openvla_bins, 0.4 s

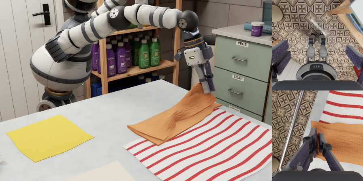R 240 -9 1040, 32 92 21, -57 37 -74, 4. L 28 -289 1384, 1 93 38, -16 37 -91, 120. Camera 451, -1 -93 -38

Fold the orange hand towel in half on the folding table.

130 132 126 167 137 104 9 128 128 128 128 128 128 255
